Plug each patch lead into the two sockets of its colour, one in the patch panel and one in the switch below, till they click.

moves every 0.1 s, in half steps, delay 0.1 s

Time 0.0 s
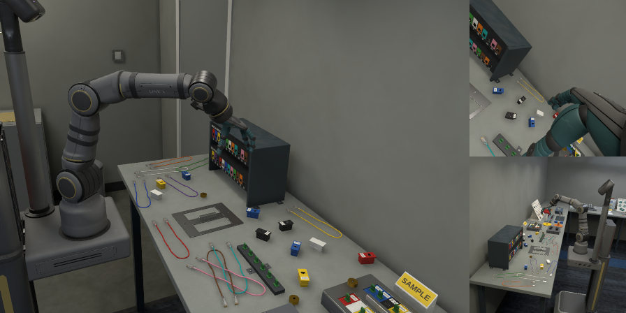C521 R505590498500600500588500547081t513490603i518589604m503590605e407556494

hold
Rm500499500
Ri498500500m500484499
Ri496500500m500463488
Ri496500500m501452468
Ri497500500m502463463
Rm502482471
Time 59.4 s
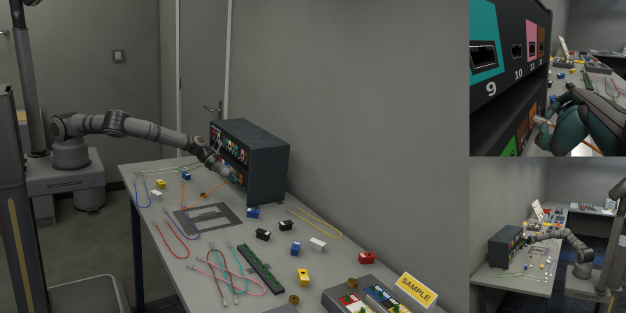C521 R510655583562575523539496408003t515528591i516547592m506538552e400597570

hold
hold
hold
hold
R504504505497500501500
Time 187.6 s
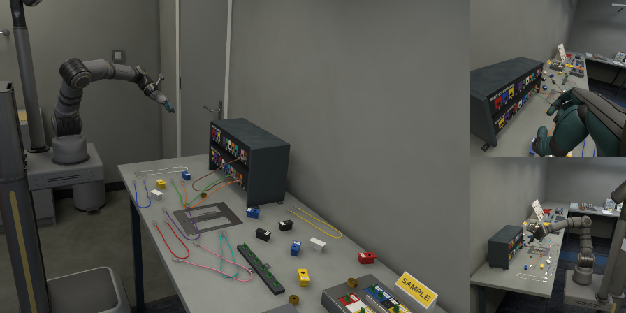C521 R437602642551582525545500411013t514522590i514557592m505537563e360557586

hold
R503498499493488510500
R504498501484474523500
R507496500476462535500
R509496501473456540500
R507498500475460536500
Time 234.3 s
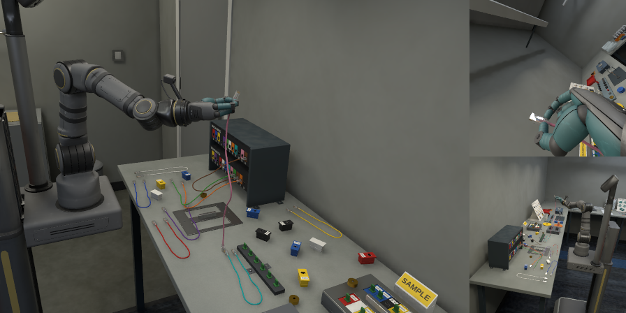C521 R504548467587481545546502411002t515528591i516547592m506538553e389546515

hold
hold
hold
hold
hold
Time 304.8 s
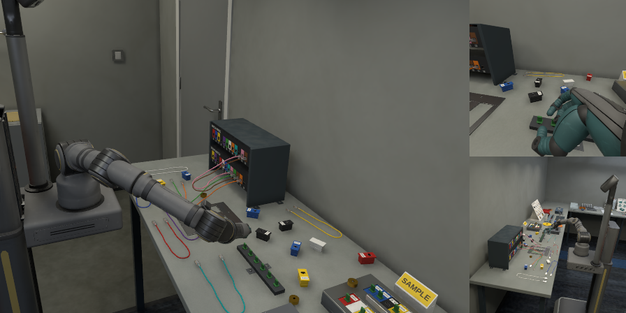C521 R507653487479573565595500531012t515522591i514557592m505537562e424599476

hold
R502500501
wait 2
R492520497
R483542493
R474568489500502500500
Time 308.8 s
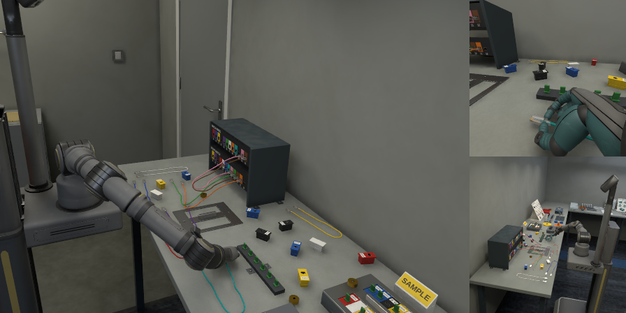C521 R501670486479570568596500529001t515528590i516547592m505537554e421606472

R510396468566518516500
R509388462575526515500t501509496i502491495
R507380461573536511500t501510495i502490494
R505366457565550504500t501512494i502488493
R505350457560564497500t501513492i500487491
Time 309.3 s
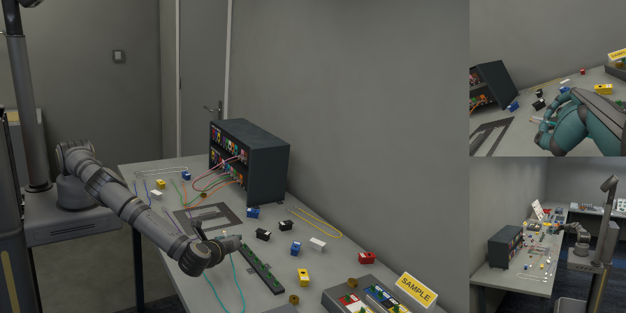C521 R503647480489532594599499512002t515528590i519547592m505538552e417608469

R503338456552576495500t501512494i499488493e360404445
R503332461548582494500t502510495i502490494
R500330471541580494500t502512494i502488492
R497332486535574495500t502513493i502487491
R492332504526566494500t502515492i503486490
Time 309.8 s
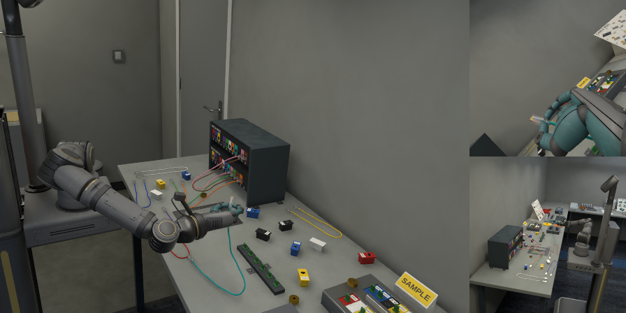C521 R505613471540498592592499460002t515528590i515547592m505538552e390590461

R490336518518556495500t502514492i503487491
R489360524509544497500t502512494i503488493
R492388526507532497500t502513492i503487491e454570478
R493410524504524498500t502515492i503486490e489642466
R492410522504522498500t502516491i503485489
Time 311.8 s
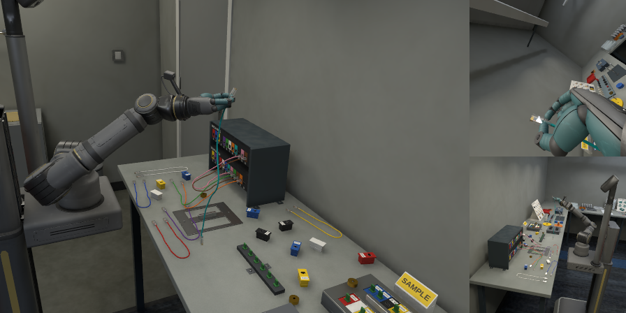C521 R502547479587481545546502411002t515527590i515547592m505538552e390604459

hold
hold
hold
hold
hold
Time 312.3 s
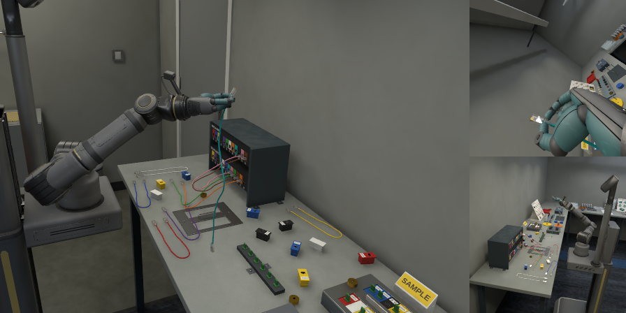C521 R502547479587481545546502411002t515527590i515547592m505538552e390604459

hold
hold
hold
hold
hold
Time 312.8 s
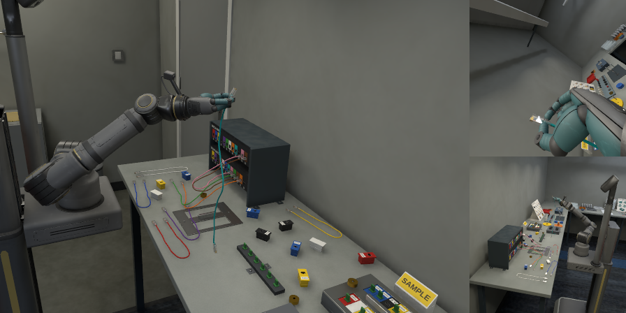C521 R502547479587481545546502411002t515527590i515547592m505538552e390604459

hold
hold
hold
hold
hold
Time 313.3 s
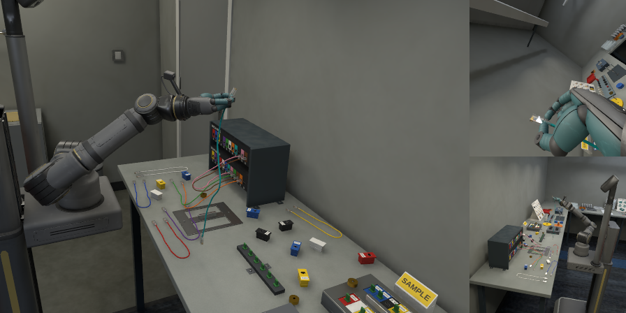C521 R502547479587481545546502411002t515527590i515547592m505538552e390604459

hold
hold
hold
hold
hold
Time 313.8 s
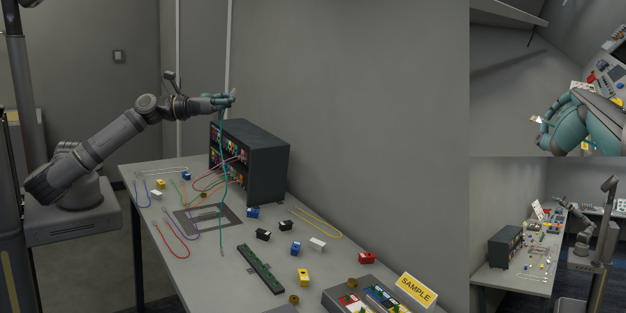C521 R502547479587481545546502411002t515527590i515547592m505538552e390604459

hold
hold
hold
R487500530
R471500560
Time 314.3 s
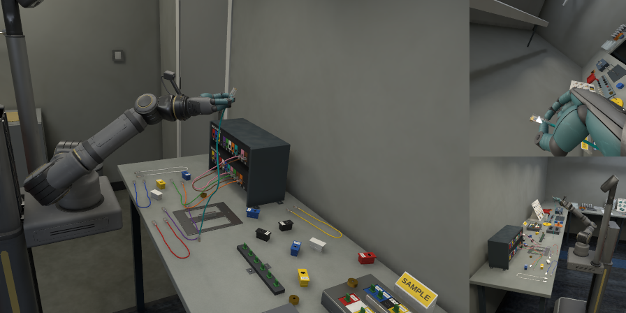C521 R502547479587481545546502411002t515527590i515547592m505538552e390604458

R454500592
R444500610e497488501
R436500626e508478506
R428500640t501508496i502492495e514468507
R420500656t501510496i502491494e524448514
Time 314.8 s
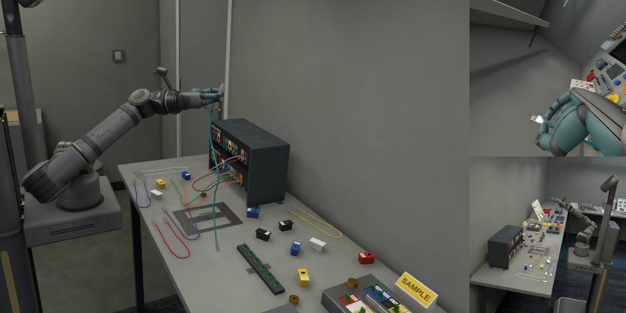C521 R492548499587481545546503411002t515527590i515547592m505538552e390601459

R413500669497500501500t501511495i502489493e536428525
R409500675t501513494i502488492
R407500678t502514493i502486491
R405500680t502516491i502485489
R405500680
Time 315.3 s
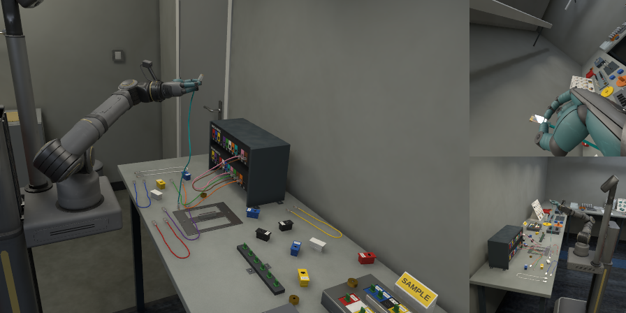C521 R474547533588481545546502411002t515528590i516547592m505538552e400582467

R407500674
R413500669
R424500664t502514493i503487491
R441500661t501509495i502490494e488396662
R470502654497500501500t501507497i501493496e463412656
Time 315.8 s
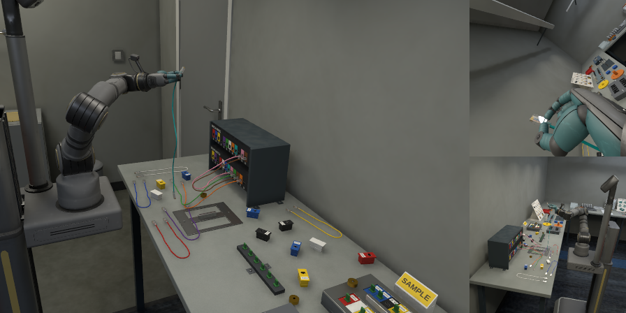C521 R456548567588482544546502411002t515528591i515547592m505538552e408558496

R498504644t501508496i502492495
R533508629497500501500t501510495i502491494
R560510611497500501500t502511494i503489493
R570506582t502513494i502488492
R569498555t502514493i503487491e337494628
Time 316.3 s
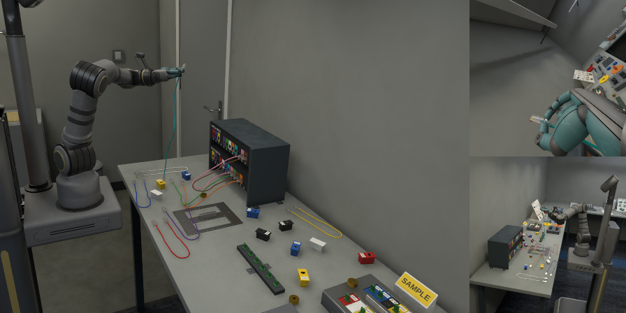C521 R459550595588483544545500410002t515528590i515547592m505538552e391546525

R566492535t502516491i503485489
R569498530
R575510532
R566534524
R547560513
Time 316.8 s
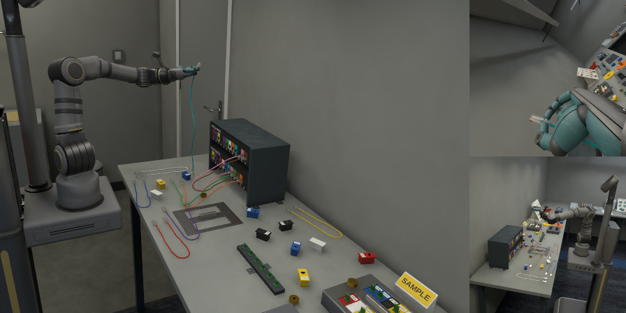C521 R472549604588482544545500411002t515528590i516547592m505538552e371551548

R529596500
R517624492t502514492i502486490
R509640484499502502500t501510495i501490494e488532553
R501646477
R493648471499510509500t501512494i501488492
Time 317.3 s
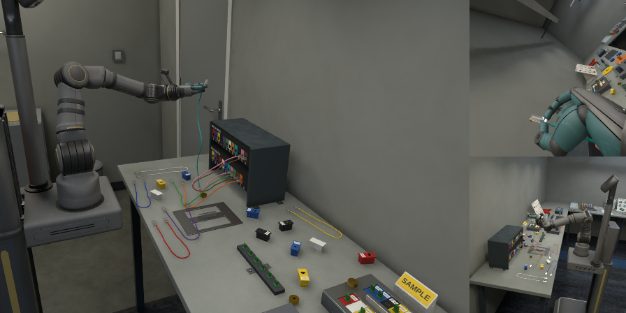C521 R476570604588482544545500411002t515528590i517547592m505538552e369557559

R484650470496518517500t502513493i500487491
R477648470494528527500t502515492i500486490
R473644472491536535500t502516491i501485489e511534541
R472644474491542542500e518538544
R471646475489546544500e511554554
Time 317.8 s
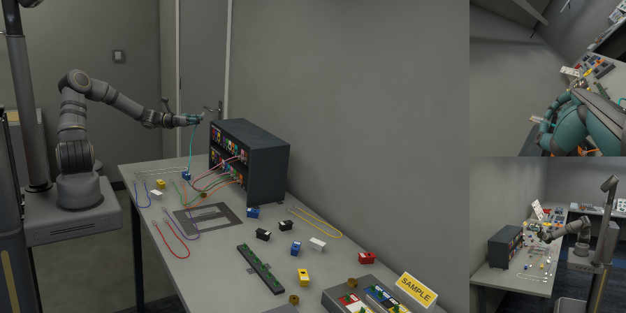C521 R472601598595496530530502405002t515528590i516547592m505538552e369565568

R482644483491540542500e516562557
R496638492490532539500
R523628506492520536500
R546622517493508532500
R564614527495500528500e559578545
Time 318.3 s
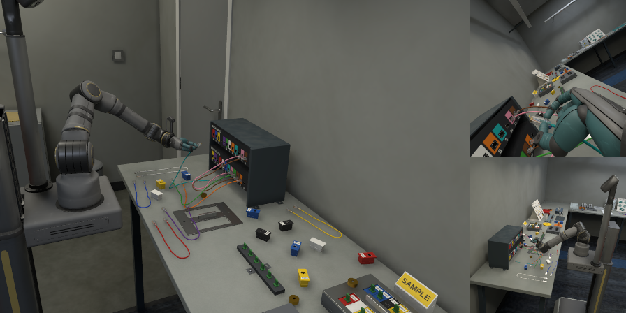C521 R471630596597523506506500400002t515528590i516547592m505538552e375578580

R571610534496494524500e559580538
R573602535497490522500e562578530
R569596533498490520500
R558576525499492516500
R541554518499494512500
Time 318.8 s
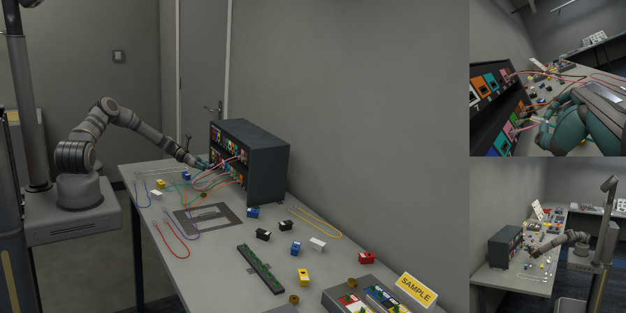C521 R485652602592539508510498401002t515528590i516547592m505538552e388594586

R524530511
Rt503512494i502488492
Rt502508497i501492495
Rt502507497i501493496
hold
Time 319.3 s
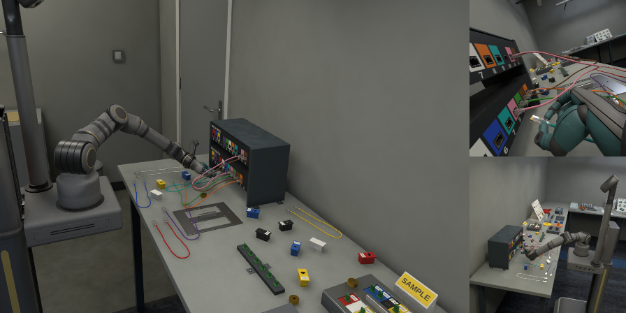C521 R489658605590542510512498401002t515528591i516547592m505538552e391597586

hold
hold
hold
R501498496
R502498494
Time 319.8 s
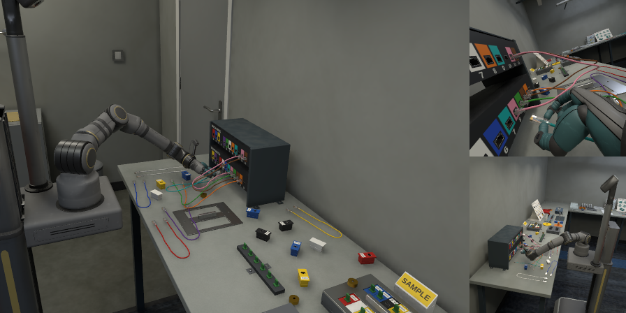C521 R489657605590542510512498401002t515528591i516547592m505538552e391597586

hold
hold
hold
hold
hold
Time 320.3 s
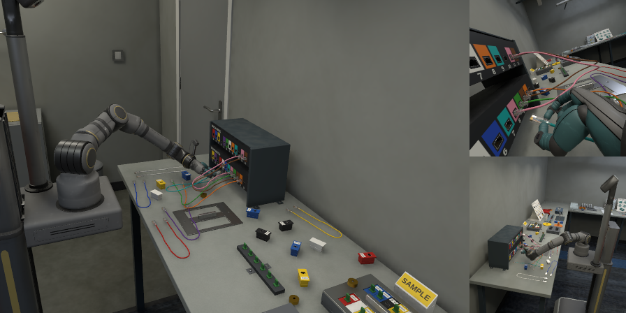C521 R489657604590542510512498401002t515528591i516547592m505538552e391596586

hold
hold
R517498507501500503500
R531498514502500504500
R542498519
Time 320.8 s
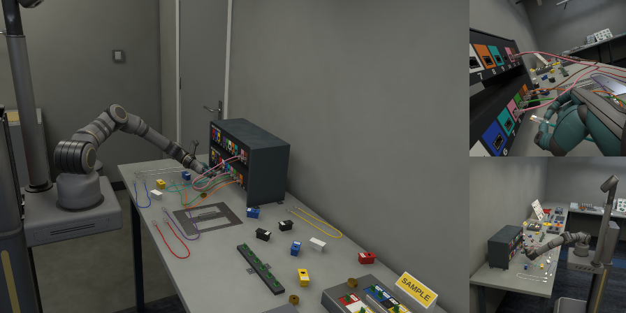C521 R490657605590543510512498401002t515528591i516547592m505538552e393597586

R544500521502500504500
R535498517
R525498510
hold
R507500500501500503500
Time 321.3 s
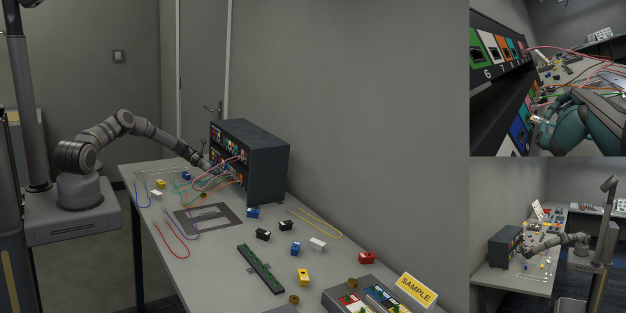C521 R497657608589545510512499401002t515528591i516547592m505538552e399601585

R503500499499498512500t500508497i501492496
R503498499496496524500
R501494498493496539500
R501492498490498549500
R503490499491498552500
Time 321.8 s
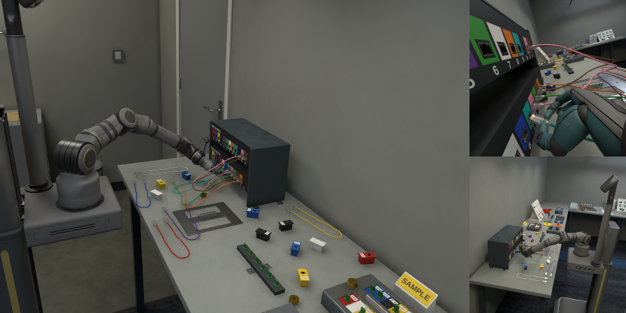C521 R497657608582557510514498401002t515528591i516547592m505538552e403596583

R503490499493498546500t501509496
R503490499492492536500i501491495
R503490499495486525500t501511495i501489494
R504490501497484515500t501513494i501488493
R506490499499484509500t502514493i501486491
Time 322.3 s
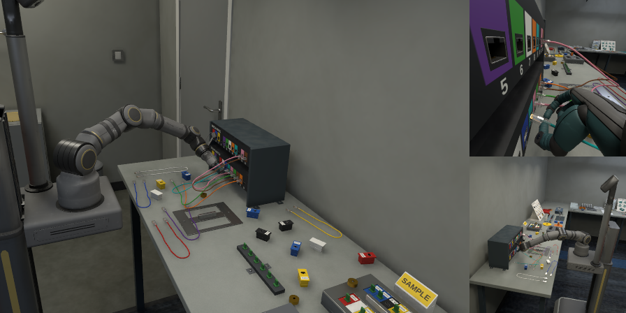C521 R496656609563577510519497402002t514528591i517547593m505538552e406593580

R506492499497476508500t502510496i501490494
R505494496496464509500t502508496i501491495
R506496495498460506500
R505498493501462503500t501509495i500489493
R505500493501474498500t501508496i501490494
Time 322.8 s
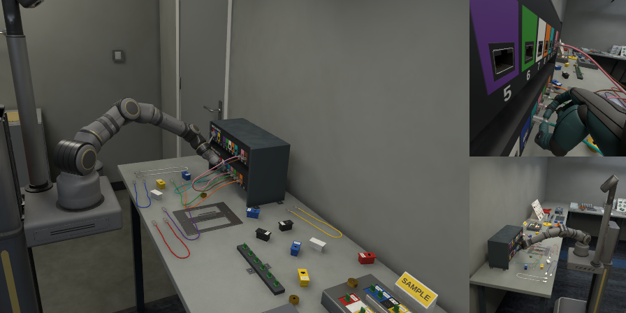C521 R497655608555581520538497408002t515528591i517547593m505538552e403585578

R506502495t501509496i501490494
R508502498500500500500
R505502503500508500500t501511494i497489492
R502502501500510500500t502512493i499487491
R503502499t503514493i501486491
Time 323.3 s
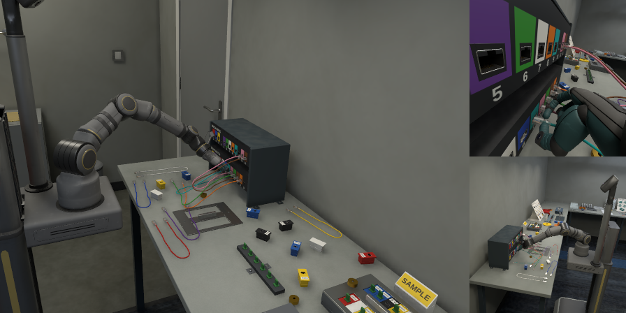C521 R498654608555580524544497410002t514528591i517547593m505538552e403584578

Rt503515491i502485489
Rt504517490i503484488
hold
hold
R499508497492506497500
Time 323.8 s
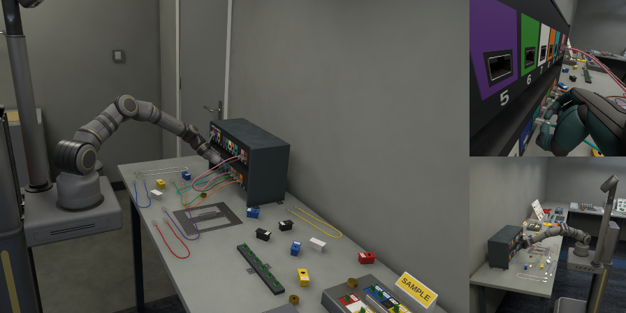C521 R498654608555580523542496409002t513528591i516547593m505538552e404584578

R498508499485510494500t504514493i503486491
R501508498481512492500t504511495i502489493
R501506498481510492500t504509496i502490494
R504504498t503508496i502491495
R506502499t502507497i501492496
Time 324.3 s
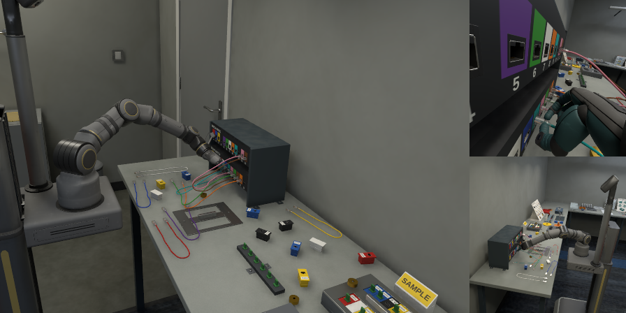C521 R498655608559580512537486408002t514528591i516547593m505538552e404591580

R506500499497502498500
Rt501506498i500493496
hold
hold
Rt502505498i502494496
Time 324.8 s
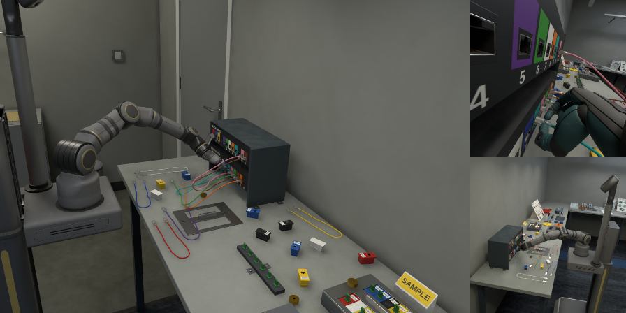C521 R498655608561579510536483408002t514528591i515547593m505538552e404592581

Rt502507497i502492495m500500501
R507502500501502498500t503513494i503488492m500500502
R509502501502502497500t503517491i503484489m500500501
R513502502503500492500
R515502503504500491500i504484488
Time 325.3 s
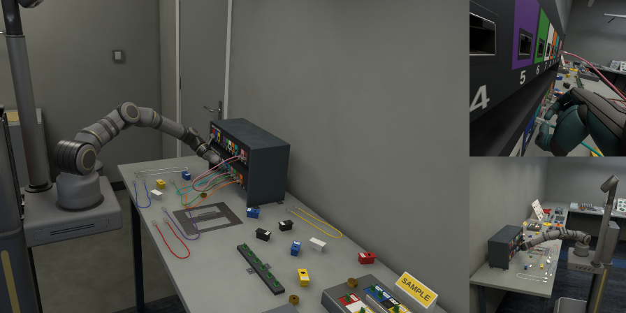C521 R499655609561578510536483408002t514528590i515547592m505538554e404592581

R515504503505500489500m500500499
R512504503505500489500
R511506502
hold
hold
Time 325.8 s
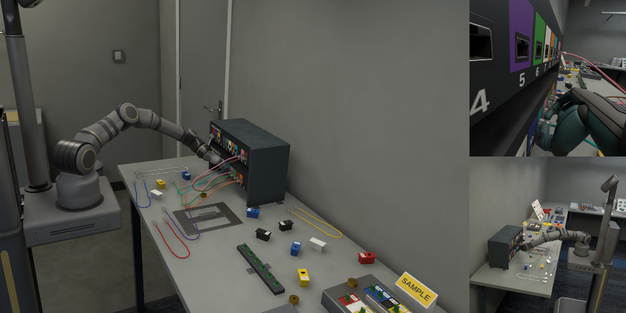C521 R500655609566574512535484408002t513528590i515547592m505538553e403593582

hold
hold
R504504498497502508500
R501502496494502513500
R499502494493502514500
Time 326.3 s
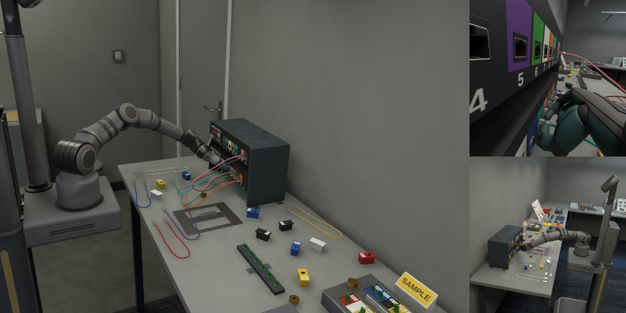C521 R500655609566574512535484408002t513528590i515547592m505538553e403593582

R497502493495500511500
hold
hold
hold
R501502496502502497500
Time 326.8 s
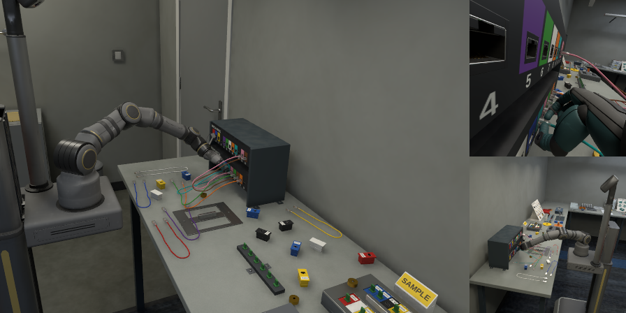C521 R500655609561579510537484409002t514528591i515547592m505538553e405592581

R502502497502502494500t502513494i503487492
R502502497502502494500t501505498i501495497
Rt500499500i500501500
Rt500498500
Rt500498500i500502500
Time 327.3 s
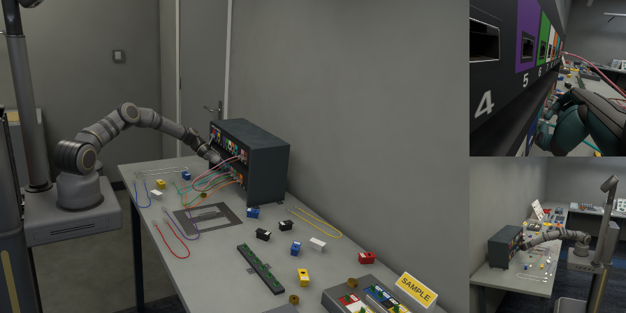C521 R500655609563577511536483408003t514527591i515548593m505538553e404593581

R501502498t500497500i500503500
Rt500495501i499507500m500500501
Rt500497500i499508499m500499505
Rt501500500i498508499m500500505
R502500497i499506500m500500505
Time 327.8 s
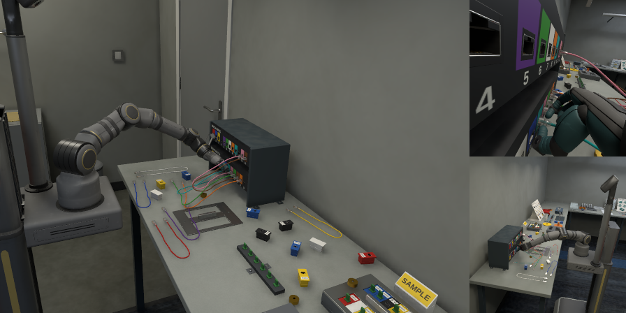C521 R500655609563577510536483408010t514522591i515553591m505537555e404593581

Rt500502500m500500505
Ri499503501
Rm500500503
Ri499502502
Rm500500501
hold
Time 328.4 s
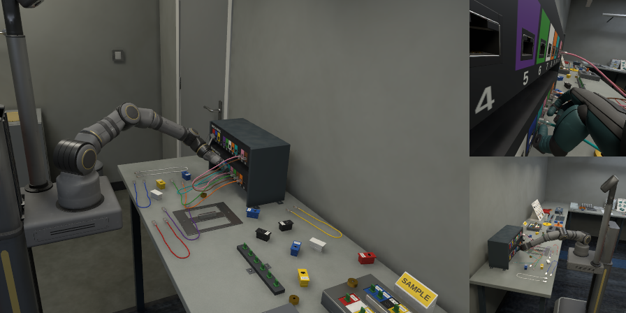C521 R500655609563577510535483408009t514524591i514555591m505537562e404593581

hold
R495488497
R485472494t500498500i499504502
R465456491503498499500
R446454487503496499500t500498500i500501500
R427472486509486501500i500498499
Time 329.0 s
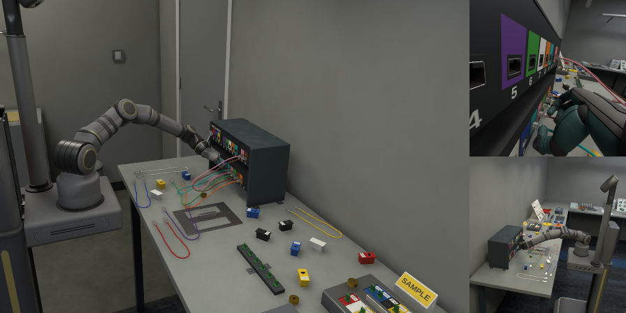C521 R496650608563577511536484408012t514523591i514559593m505537562e402589581

R416500488513476502500
R411536495519462504500
R414562502524454504500
R429566505523458506500
R447554503518468505500
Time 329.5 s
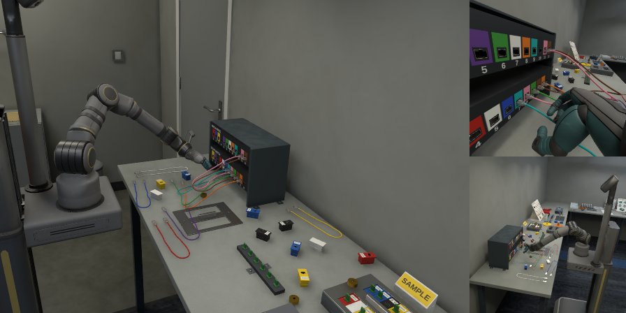C521 R478655608556574536558496418012t514522591i514557592m505537562e383576578

R470532501511480502500
hold
hold
R501502498
hold
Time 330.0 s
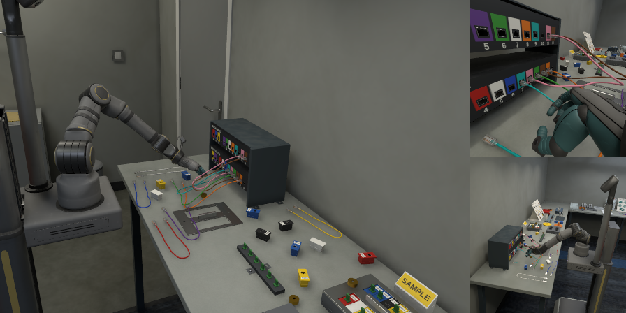C521 R474660609552573544565500424012t514522591i514557592m505537562e378577579

hold
R515510520
R527522543500502500500
R543536568500504500500
R551544581
R552548584502504501500
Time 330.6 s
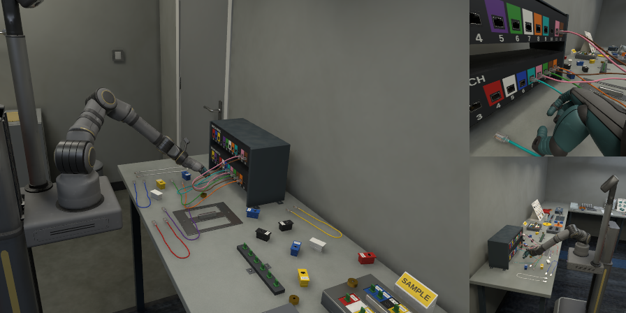C521 R480664618553573543563499423012t514522591i514557592m505537562e386584582

R549550577
R536548557502502501500
R525546534
R516536516
R510526507
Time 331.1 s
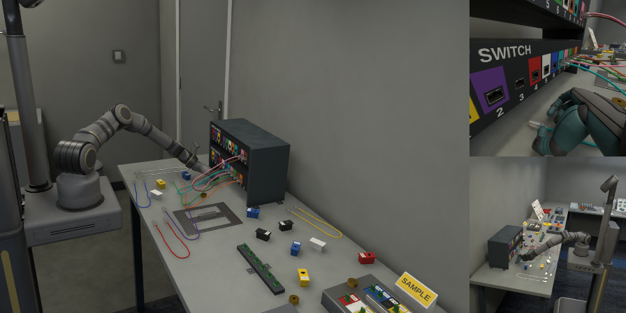C521 R487674629553573542562500422012t514522591i514557592m505537562e396597585

R506514502
R503508499
hold
hold
Rt500502500i500497500
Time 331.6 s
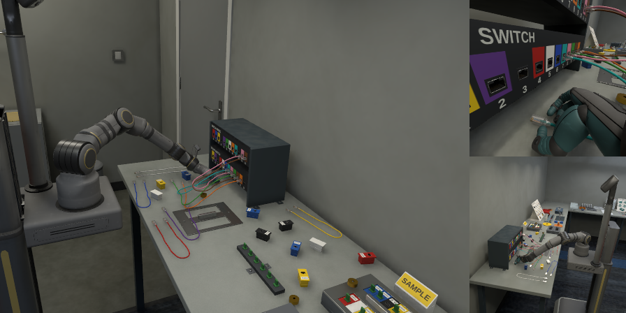C521 R487675630553573543562500422012t515522591i514557591m505537562e397599585

Rt500505500i501495500
hold
Ri501495500
Ri500495500
hold
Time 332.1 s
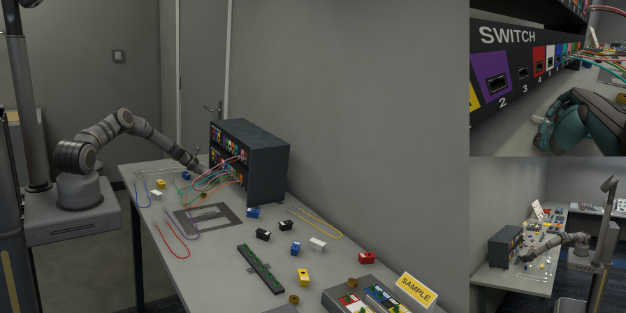C521 R487676630553573543562500422004t515527591i515550591m505537562e397599585

Rt499502500i500495500
Rt499498500
Rt500502499i501497499
Rt500509495i502491495m500500498
Rt501516492i503487491m500500497
